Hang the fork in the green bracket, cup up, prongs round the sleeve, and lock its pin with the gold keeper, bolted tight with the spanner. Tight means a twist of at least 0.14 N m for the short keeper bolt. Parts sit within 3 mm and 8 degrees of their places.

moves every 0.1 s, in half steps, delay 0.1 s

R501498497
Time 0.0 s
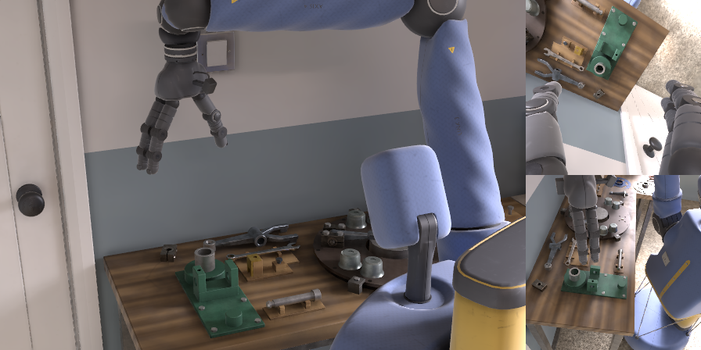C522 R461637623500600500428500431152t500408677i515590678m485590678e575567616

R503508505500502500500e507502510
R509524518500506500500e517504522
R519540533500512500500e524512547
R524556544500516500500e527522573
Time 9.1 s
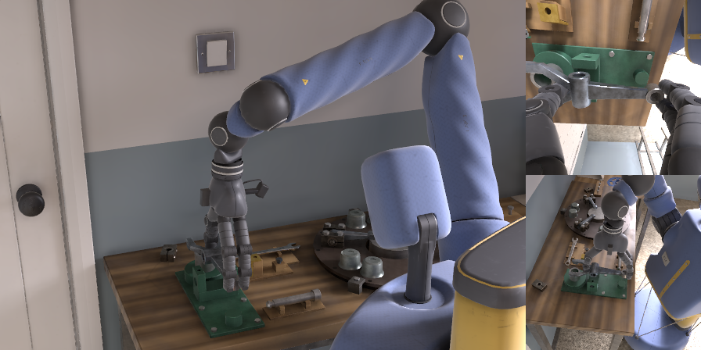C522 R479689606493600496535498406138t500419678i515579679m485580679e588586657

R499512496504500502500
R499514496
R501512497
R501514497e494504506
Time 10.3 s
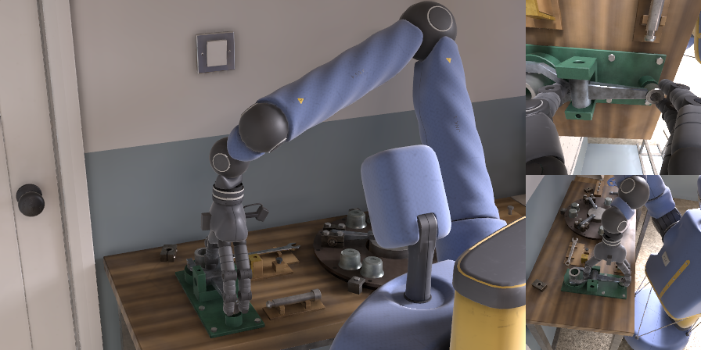C522 R479702606493600496535499406138t500419678i515579679m485580679e582589661

Re501500502
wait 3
R501498497500500500500t500515503i500488502m500486503
Rt500505501i500496501m500495501
Rt500499500i500501500m500501500
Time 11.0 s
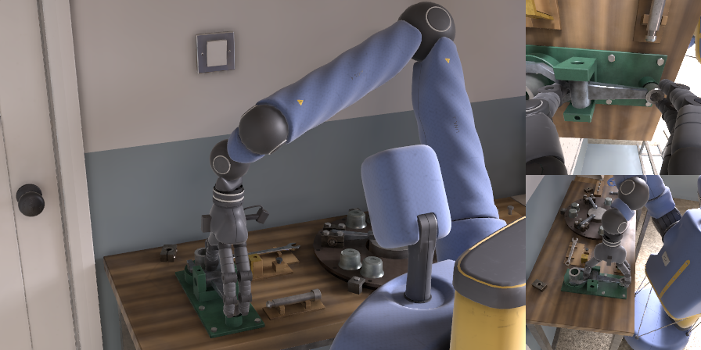C522 R479702606492600497535499406140t500418678i515580679m485581679e582589661

Rt500498500i500502500m500502500
Rt500497500i500503500m500503500
Rt500497500i500504500m500504500
Rt500497500
hold
Rm500500501
Rt500499500i500501500m500500501
R499496498i500502500m500501500
R499482498i500502499
R501464497m500501499e518488488
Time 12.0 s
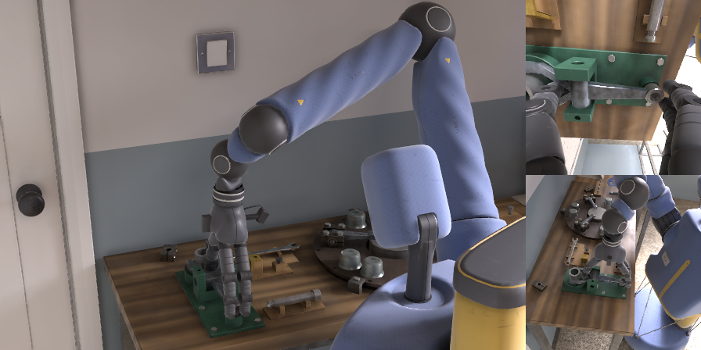C522 R479701606492600497535499406152t500411677i515586679m485587679e583589661

R499456496e521486484
R499456496i500501500e517488486
R499462498e515490490
R499470498t500500499e512492492
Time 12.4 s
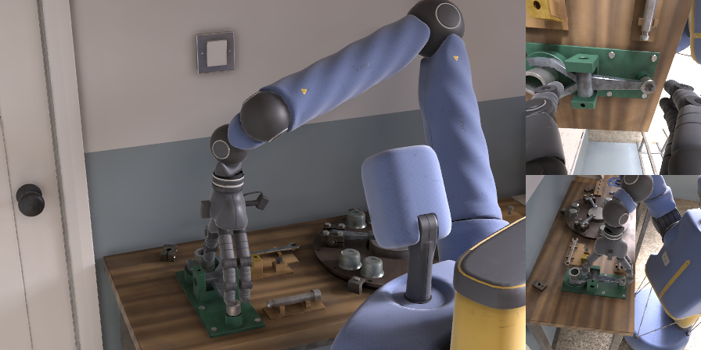C522 R479693606492600497535499406152t500411677i515587678m485587678e586586658

R501482497
hold
hold
hold
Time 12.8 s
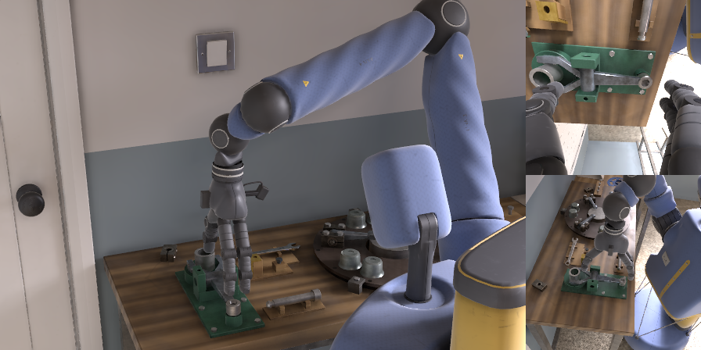C522 R479690606492600497535499406152t500411676i515588678m485588678e587585656

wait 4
R512498497499500498500t500509500i500492500m500492500
R525496498498500497500t500513500i500488500m500488500
R535496498498500497500t500512500i500489500m500489500
R541496497497500495500t500508500i500490499m500489499
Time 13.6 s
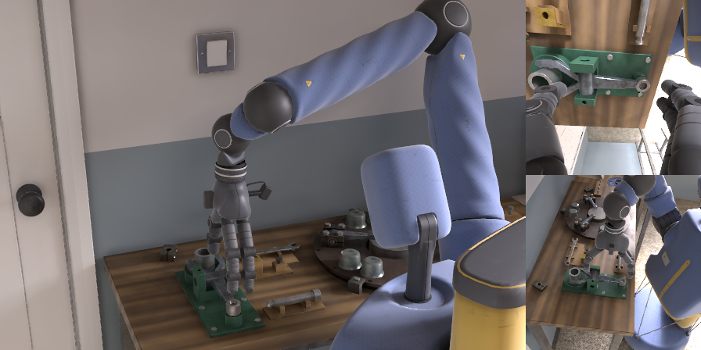C522 R481689606494600496535498406138t500419677i515580679m485580679e589586657

R545498496494500494500t500505500i500489499m500489499
R548502497494500494500t500505500i500489500m500489500
R551506497496500493500t500506500i500488500m500488500e539512515
R551508497496500493500t500507500i500487500m500487500e538512513
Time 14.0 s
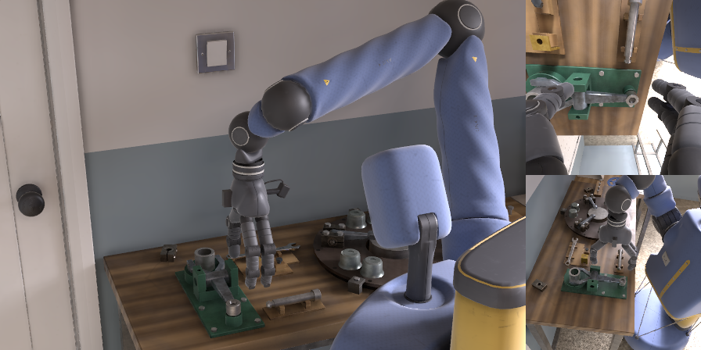C522 R492690606497600492534494406116t500428677i515567678m485566678e597588661

R548510497496500493500t500508500i500488500m500488500e534516518
R547514498496500493500t500508500i500488500m500488500e532518519
R542514498496500493500t500509500i500488500m500488500
R538514499497500495500t500509500i500495500m500495500
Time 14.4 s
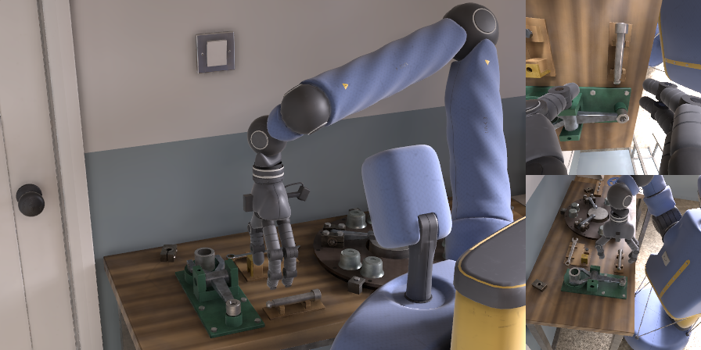C522 R503692606501599489534489407093t500437677i515552678m485552678e605591664

R532514498497500495500t500509500i500495500m500495500
R527512497t500509500
R519508497498500497500t500499500i500499500m500499500
R517506496t500505500i500494500m500494500
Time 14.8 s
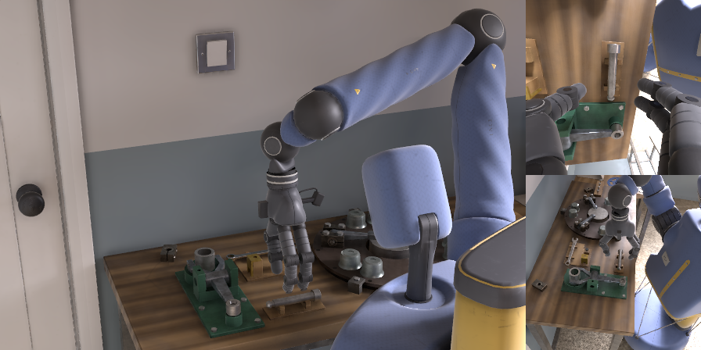C522 R510696606504599486534486407074t500448677i515545678m485545678e610595668

Rt500503500i500499500m500499500
Rt500505500
R501498497t500501500i500501500
Rt500507499i500495499m500495499
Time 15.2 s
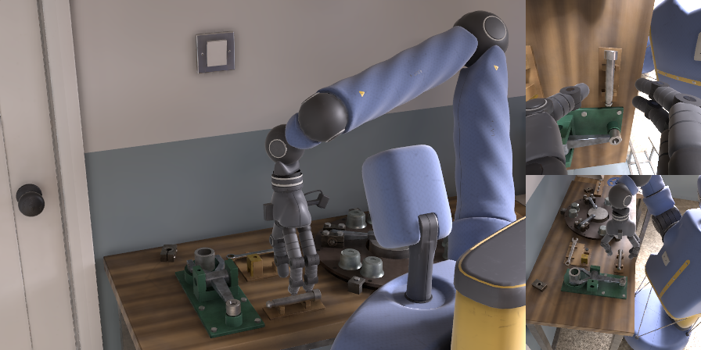C522 R512697606505599485534485407068t500452677i515543678m485542678e611596669

R501502497t500504500i500496500m500496500
R499518498t500512500i500488500m500488500
R499534498t500512500i500489500m500489500e490510514
R499536498t500512500i500488500m500489500e490510514
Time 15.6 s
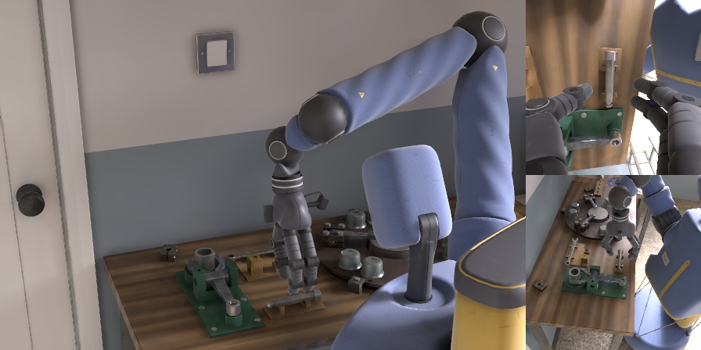C522 R513699606505599485533485407057t500458677i515538678m485538678e610596670

R501528497t500510500i500495500m500496500e492512513
R501524497t500505500i500496500m500496500e493512512
R501520497t500501500i500499500m500499500
R501512497t500505498i500495499m500495499
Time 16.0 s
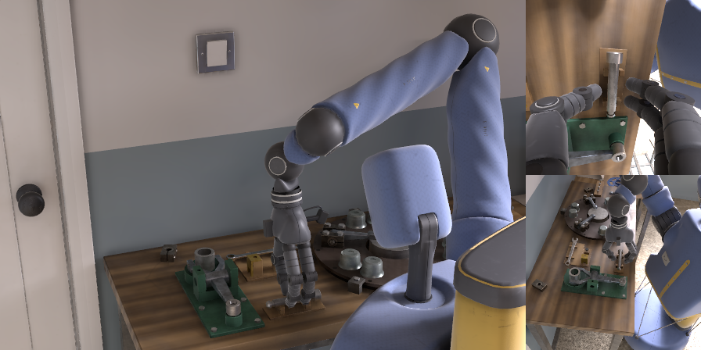C522 R512707606505599485533485407033t500471677i515527678m485527678e607598672

Rt500502500i500499500m500499500
Rt500505499i500497500m500498500
Rt500498501i500501501m500501501
Rt500502501i500497501m500497501
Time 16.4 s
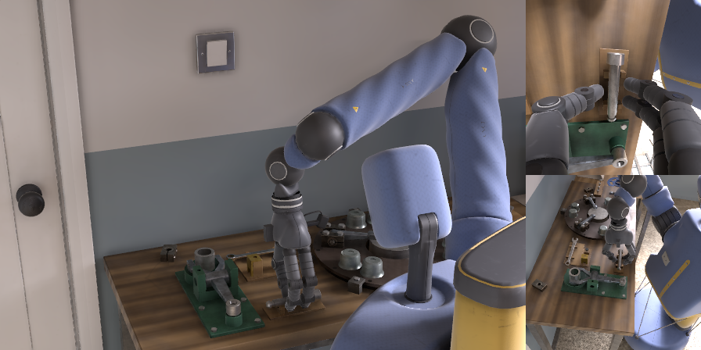C522 R513708606505599485533485407028t500475676i515525678m485525678e607599672

Rt500503501i500496501m500496501
Ri500495500m500495500
Rt500505500i500498500m500494500
Rt500505500i500499499m500494500
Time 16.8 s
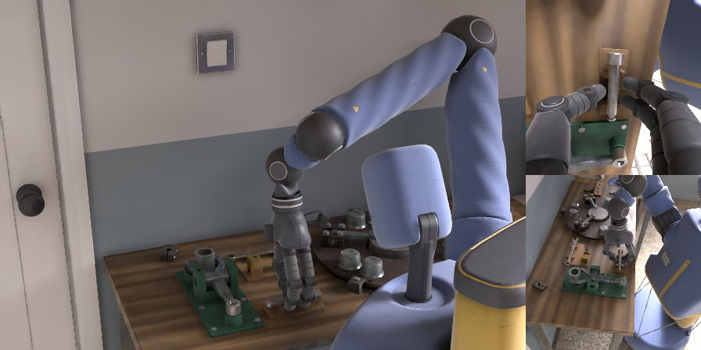C522 R513708606505599485533485407022t500477677i515522679m485522678e607599672

Rt500505500m500494500
Rt500505500m500494499
Rt500500499m500493499
Rt500504498i500496499m500495498
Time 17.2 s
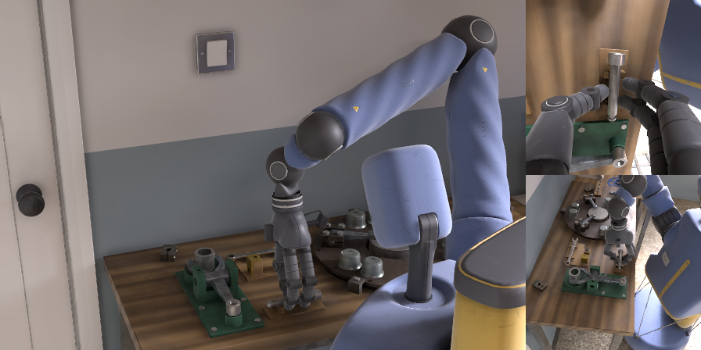C522 R513708606505599485534485407015t500482677i515522678m485518679e607599673

Rt500512495i500490497m500490496
Rt500519492i500485495m500485494
Rt500517493m500485494
R501496497t500513494i500492497m500486494
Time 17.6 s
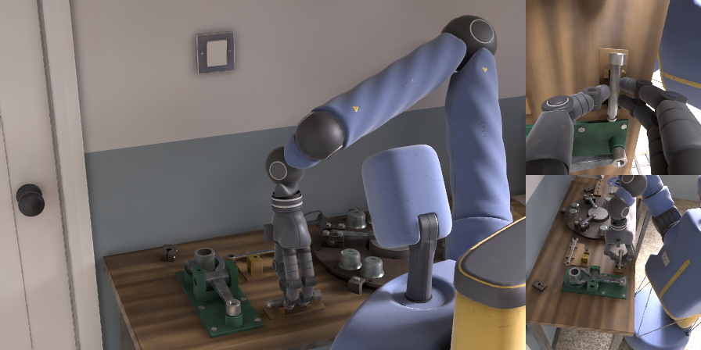C522 R512708606505599485534484407010t500484676i515518677m485517679e607599673

R501484497t500515493i500491497m500484493
R501472497t500514494i500493498m500485494
R501466497t500512495i500494498m500487495
R499468498
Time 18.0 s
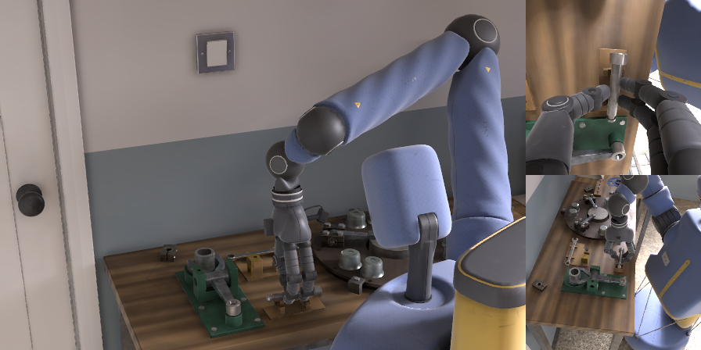C522 R513704606505599485534485407010t500484676i515518677m485516678e608598672

R498478497t500514494i500492497m500486494
Rt500516493i500490497m500484494
Rt500518492i500489496m500483493
hold
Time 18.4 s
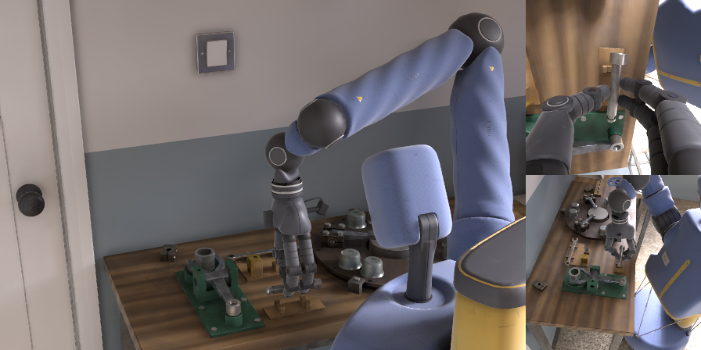C522 R512701606505599485534485407010t500485676i515518677m485516678e609597670

R498498501
R488496515501498497500e498496497
R478494532e488494493
R466494547501498497500e481494496
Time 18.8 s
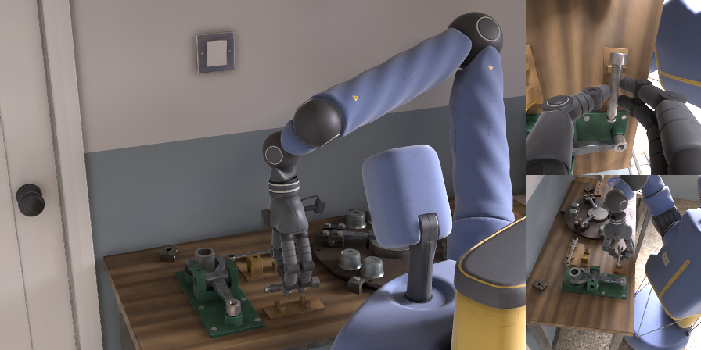C522 R511701609506599485534484407010t500485676i515518677m485516678e609597670

R460496558502496496500e473494496
R460500558503496498500e468494495
R462506552503496498500e468494495
R470506542503496498500
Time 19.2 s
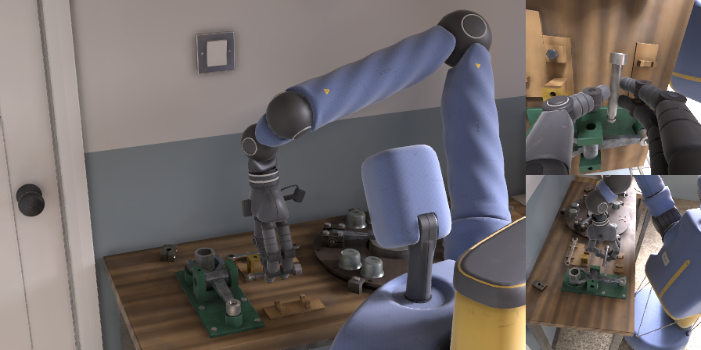C522 R501701623509599486536483408010t500485676i515518677m485516678e601595669

R478506529
R488502515
hold
hold
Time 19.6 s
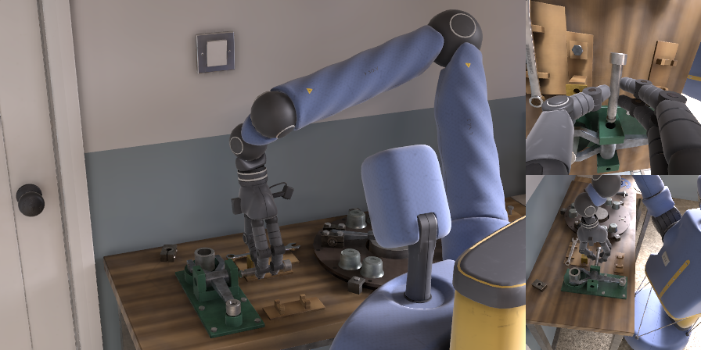C522 R498703628510599487537484409010t500485676i515518677m485516678e598595669

hold
R494496494
R489496495
R488496493
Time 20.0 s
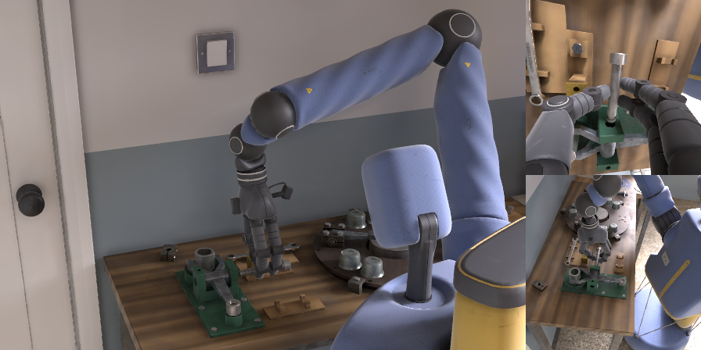C522 R498702627510599487537484409010t500485676i515518677m485516678e597595669

R488496493
R487496492
R486498493
R483498492
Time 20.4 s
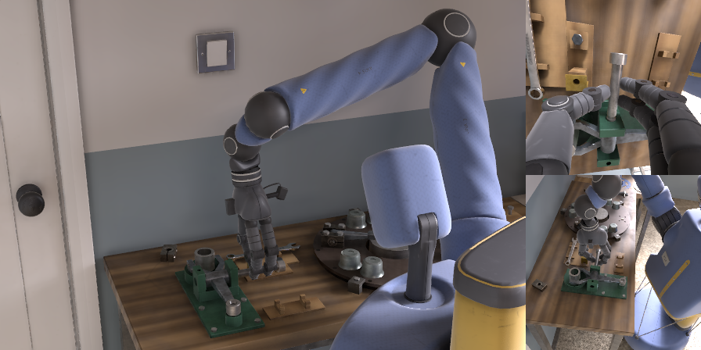C522 R495702626510599487537484409010t500485676i515518677m485516678e595594668

R482498491
R482496491
R482496491e483494492
hold
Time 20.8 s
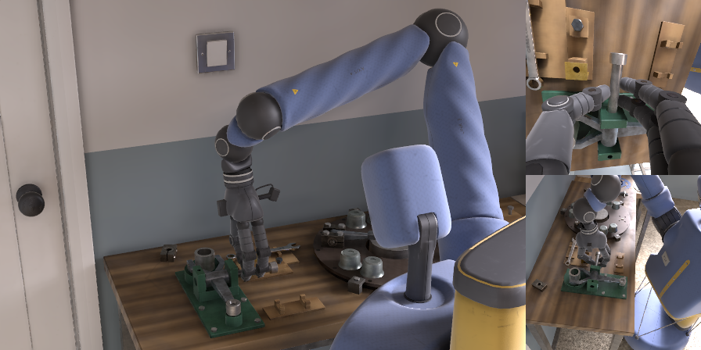C522 R490702624510599487537484409010t500485676i515518677m485516678e589593667

hold
hold
hold
R498498497t500513494i500492497m500486494
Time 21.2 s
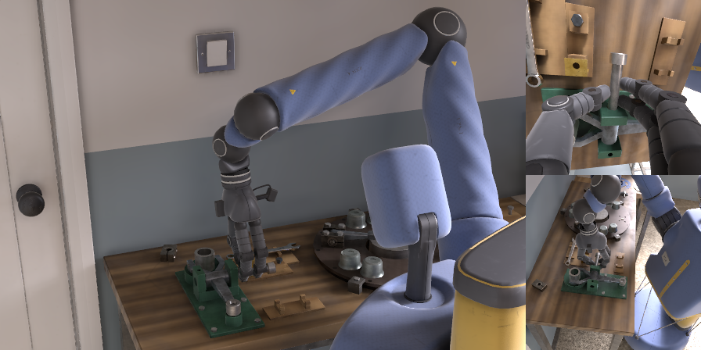C522 R490702624510599487537484409010t500485676i515518677m485516678e589593667

Rt500504498i500497499m500495498
R501498497t500499500i500501500m500501500
Rt500498500i500502500m500502500
Rt500497500i500504500m500503500
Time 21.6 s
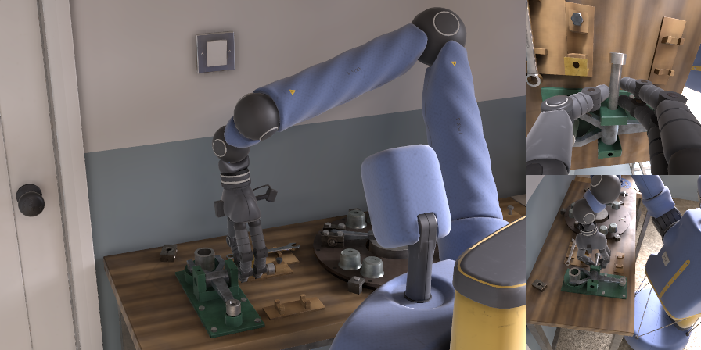C522 R490702624509599487537484409013t500483676i515519677m485518678e589593667

Rt500497500i500504500m500504500
Rt500497500i500503500
Rt500497500i500500501m500503500
R501494497t500497500i500499500
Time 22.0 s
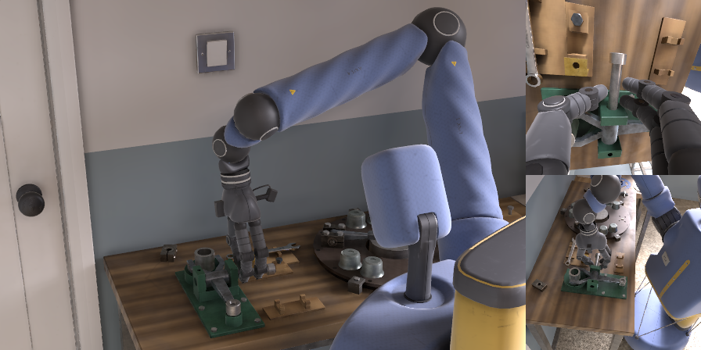C522 R490702624510599487537484409020t500479676i515523677m485521678e589593667

R501476497i500499500
R508458497503500501500
R537464497508502504500t500499500
R567480496513504508500
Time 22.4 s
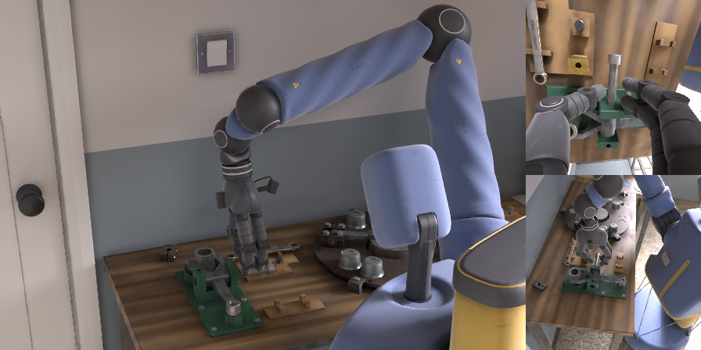C522 R493696624508599490537487408023t500477676i515522678m485523678e595591665

R582492496515504512500e598500495
R577500497517506511500e585516508
R553518496511504505500e541534533
R521534496504502502500e503532537
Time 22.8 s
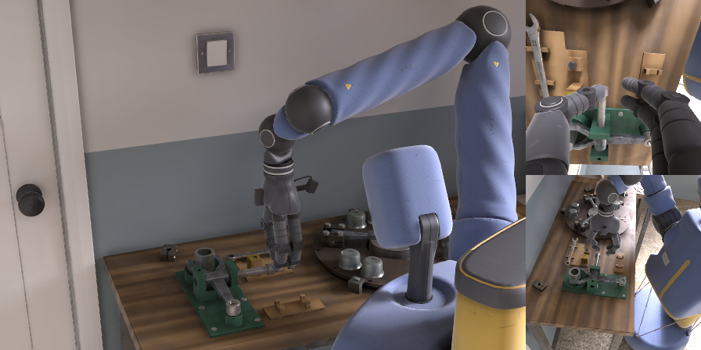C522 R508696624500600500534500406023t500476676i515522678m485523678e611592665

R494534494e478518522
R478522488
R471508486
R468500485t500500501
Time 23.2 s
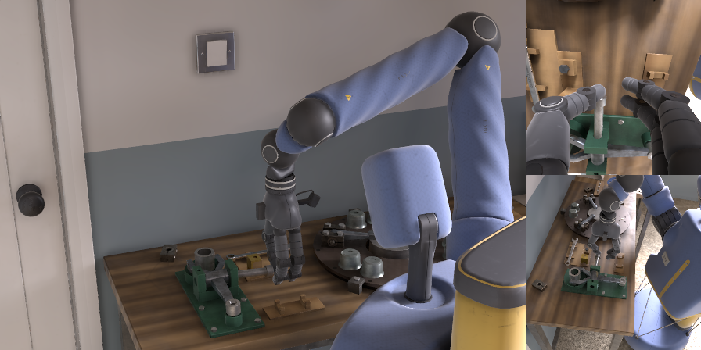C522 R506703623500600500533500406023t500477676i515522678m485523678e606596670

R463498484t500499501
R463498484
R466498485i500501500e466492492
R467498486
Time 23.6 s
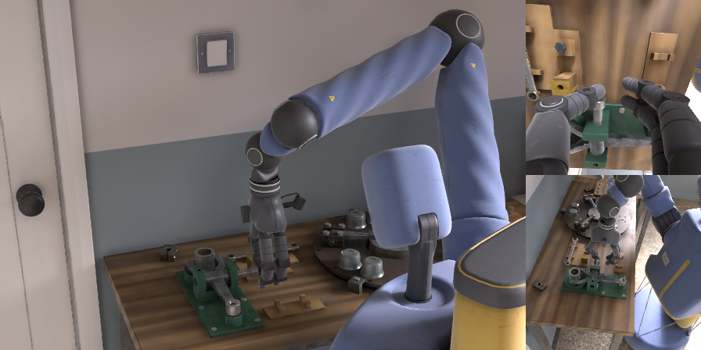C522 R499703620500600500534500406024t500476677i515522678m485523678e599595669

R472498487
R478498488
R482498491
R486498493
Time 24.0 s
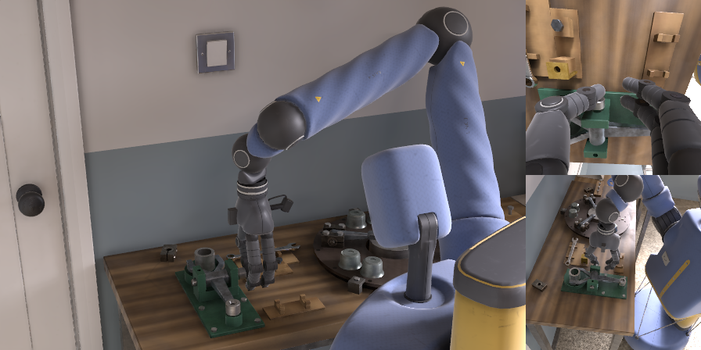C522 R492703618500600500534500406024t500476677i515523678m485523678e591593667

R492498496
hold
hold
R508486502t500493500i500506501m500506500
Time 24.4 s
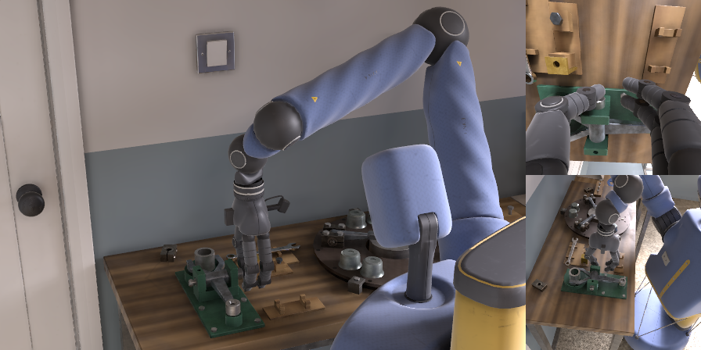C522 R492703618500600500533500406024t500476677i515523678m485523678e590593667

R518470505502498499500t500492500
R520452508501490497500t500494500i500505500e539486483
R511444509498478497500t500499500e533482478
R504458517497460492500e513482479
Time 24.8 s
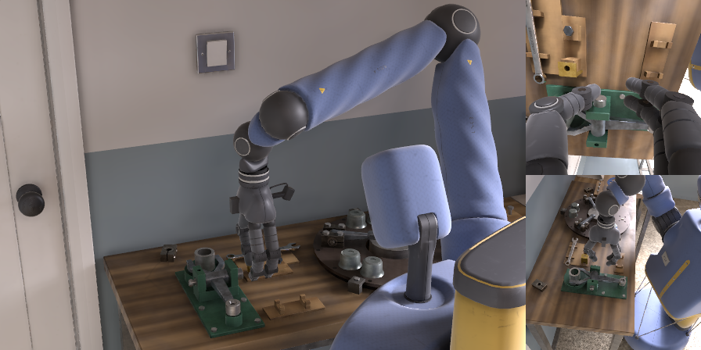C522 R495696620501600500539500408037t500469677i515528678m485528678e595591665

R499482524498444489500e492484481
R494498528497438488500e479486480
R493502526495436489500e476484478
R495502525495436489500e475480473
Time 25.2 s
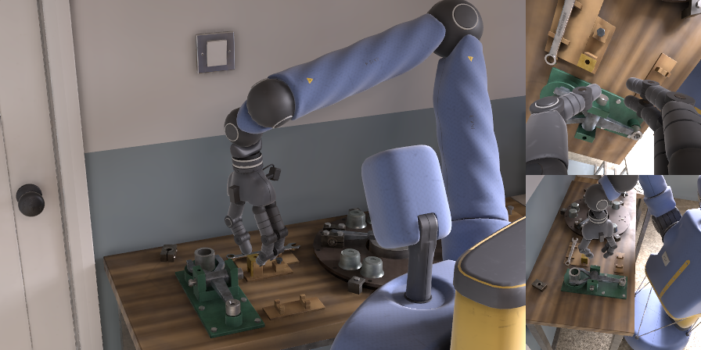C522 R495692626510600498577491437036t500470677i515529678m485529678e594587659

R498502526497436488500e472478468
R497504524498436489500e469478465
R495504525496436491500e468478463
R496504527495436489500e466478460
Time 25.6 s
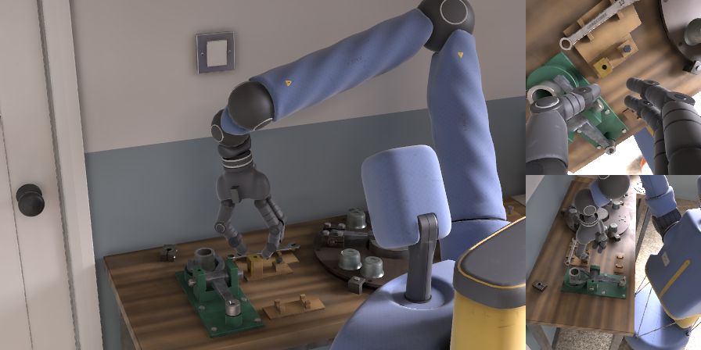C522 R494693633518598501597482482036t500470677i515529678m485529678e587582651

R497504524497436488500e468478459
R497504524498436489500e469478458
R497502521497444492500e476482463
R498500511498466494500
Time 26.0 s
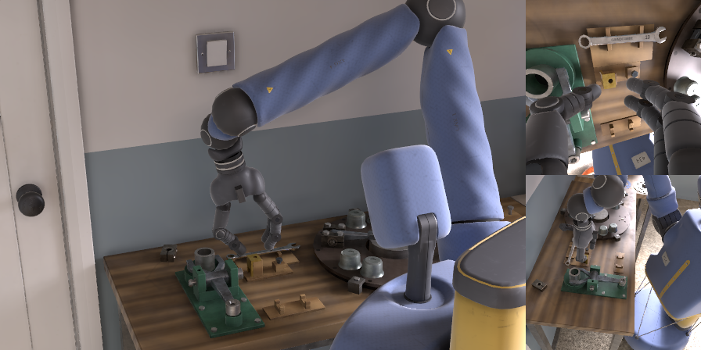C522 R493695639524597508593475528036t500470677i515529678m485529678e581577642

hold
hold
R501498497501500502500
hold
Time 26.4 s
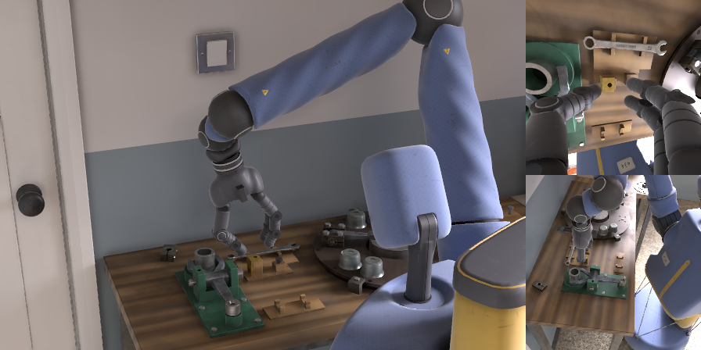C522 R493695639524597509591474532036t500470677i515529678m485529678e580576641

R501500497
R498512497
R498524497
R499524498
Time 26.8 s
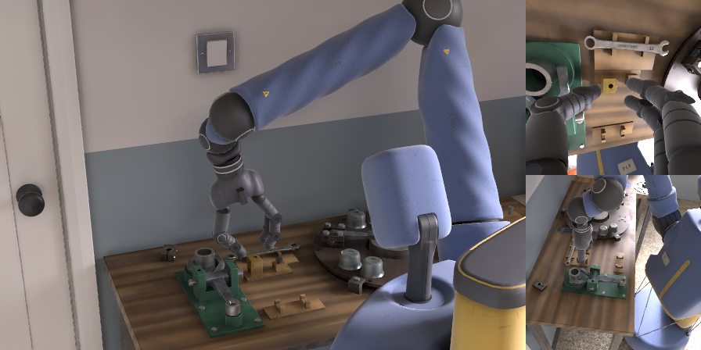C522 R493698639524597509591474532036t500470677i515529678m485529678e579578643

R499520498
R499518496
R499514496
R501506497
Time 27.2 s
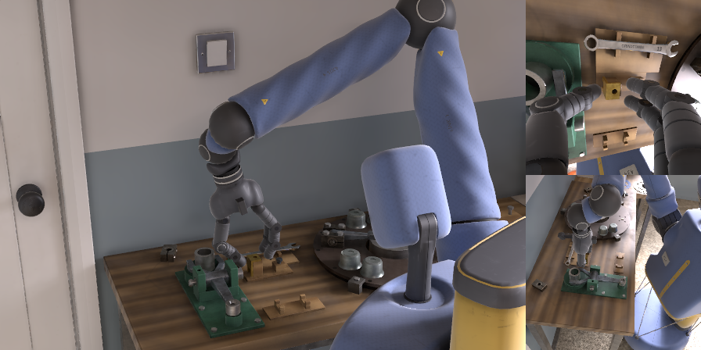C522 R493702639524597509591474532036t500470677i515529678m485529678e578579646

hold
R501498497
hold
Rt500505500i500496500m500495500
Rt500506500i500495500m500494500
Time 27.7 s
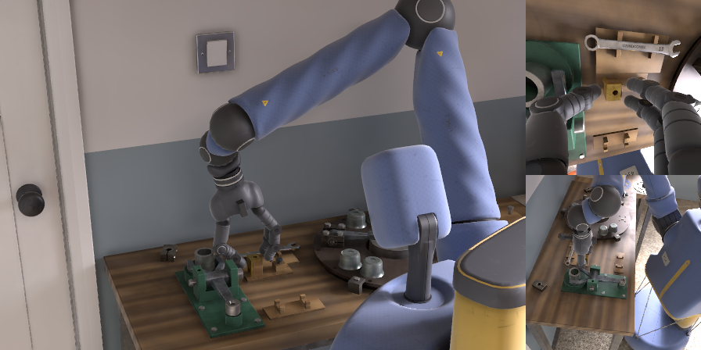C522 R493703639524597509591474532035t500471677i515528678m485528678e578580646

Rt500506500m500494500
Rt500506500i500495500m500494500
Rt500506500i500495500m500494500
Rt500506500i500495500m500494500
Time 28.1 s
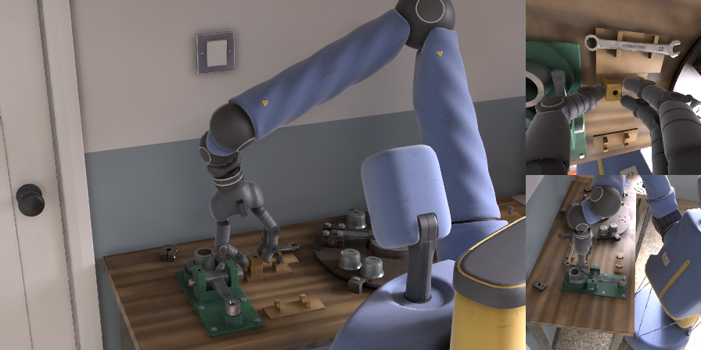C522 R493703639524597509591474532021t500478677i515522678m485522679e578580646

Rt500501499i500499500m500498499
Rt500505498i500497499m500495498
Rt500508497i500494498m500492497
Rt500511496i500493497m500491497
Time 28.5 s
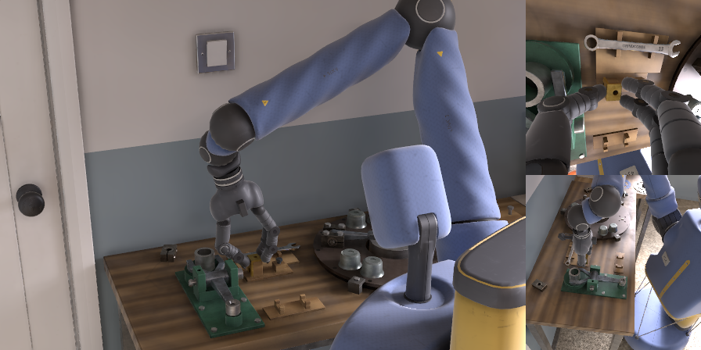C522 R493703639524597509591474532020t500479677i515522678m485521679e578580646

R499496498
R499484498i500492498m500490497
R501470497
R499462496t500509497i500494498m500492497
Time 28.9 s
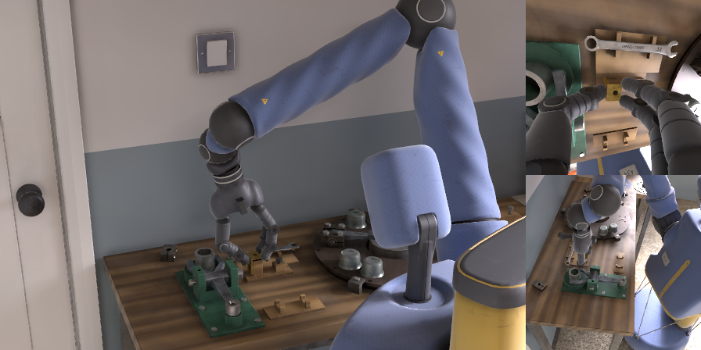C522 R493701640524597509591474532018t500479677i515521678m485520678e578579645

R498460497t500507497i500495498m500494498
R499464498t500508497i500494498m500493498e509486477
R502470499t500510497i500493498m500492498
R501480497t500511496m500491497
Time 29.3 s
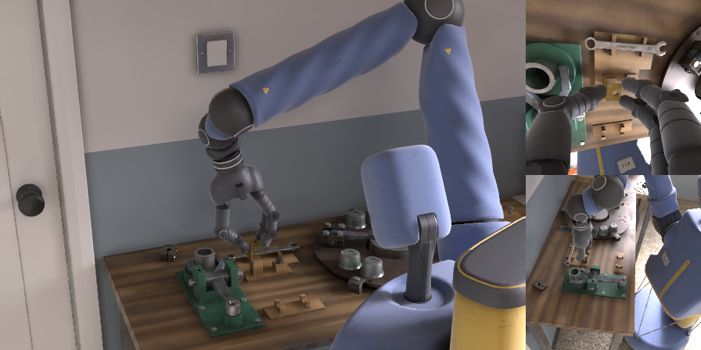C522 R493693639524597509591474532019t500479677i515521678m485520678e581576641

hold
Rt500508498i500495499m500494498
hold
R498494494t500508497
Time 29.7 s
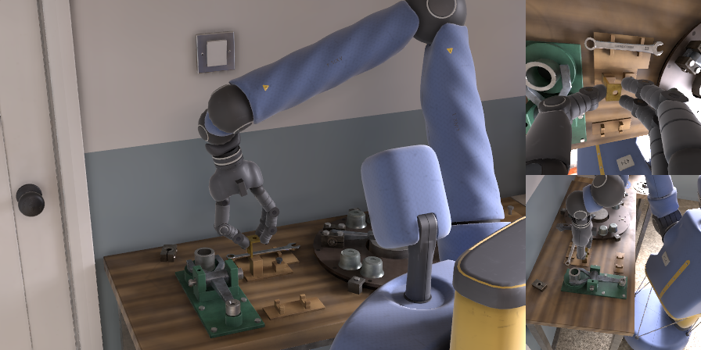C522 R493692639524597509591474532019t500479677i515521678m485520678e581575639

R489482488
R478470478500498500500
R462464465
R450466454501498502500
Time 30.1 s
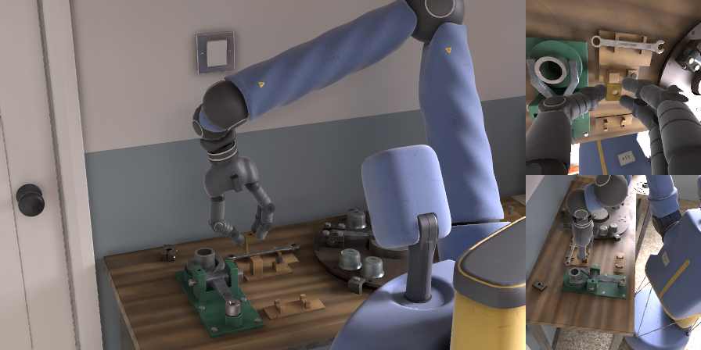C522 R488686635524597509591474533019t500479677i515521678m485520678e577573634

R440480446e453494469
R438492443501498502500e446500473
R435498442501498502500e444504477
R437500441499498503500i500493498m500493498e443506480
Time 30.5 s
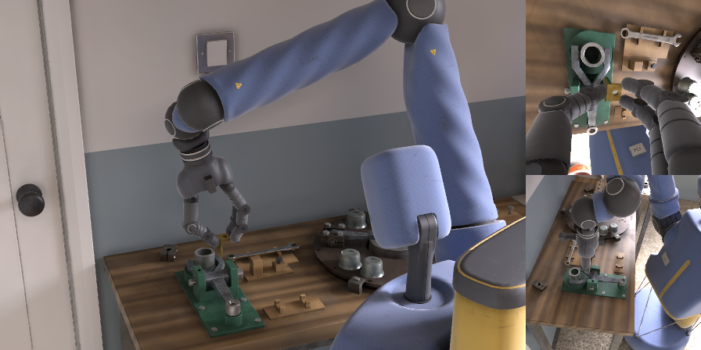C522 R476684625523597511590475534019t500479677i515521678m485520678e569573628

R444504446499498503500t500510496i500493497m500492497
R455510458i500492497m500491497
R476520475t500509497i500494498m500493498
R493526490t500508497
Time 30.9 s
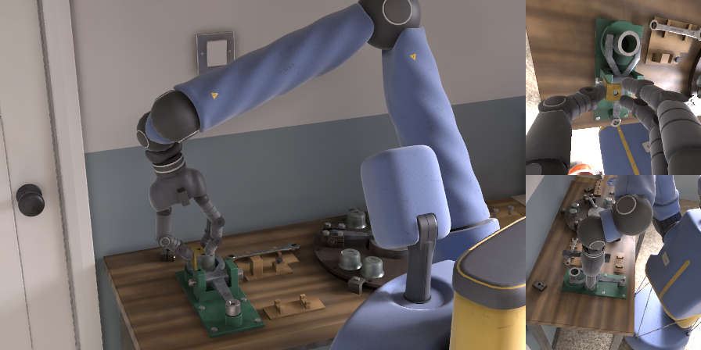C522 R464687614522597511590475535018t500479677i515521678m485520678e555575624

R502516499i500495498m500494498
hold
hold
R499498496
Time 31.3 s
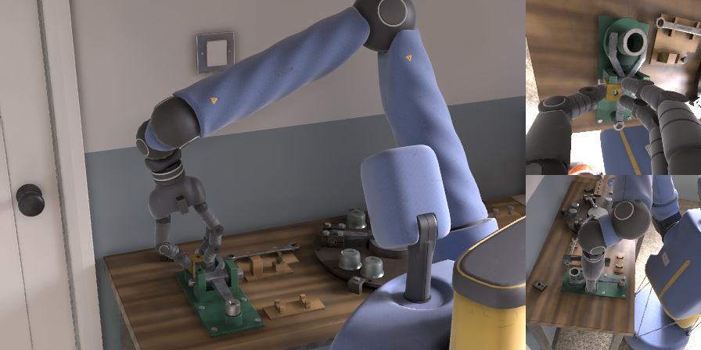C522 R464689614521597511590476535019t500479677i515521678m485520678e555576626

R501500497
R503504498498500501500
R505506497
R503508498
